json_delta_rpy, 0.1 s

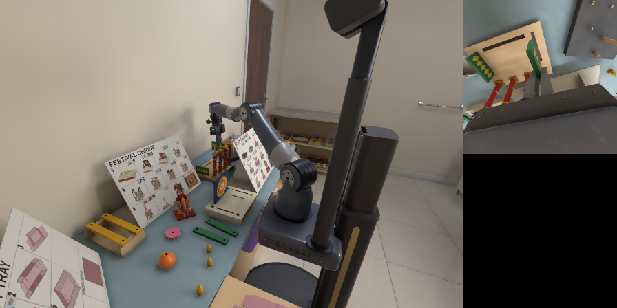R 589 -339 156, -12 0 -99, -3 -100 1, 7. Base. Camera -4 801 632, 37 -84 -39, -91 -42 3

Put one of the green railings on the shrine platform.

{"arm": {"position": {"x": -1.2, "y": 1.6, "z": 21.7}, "grip": 0.00}}
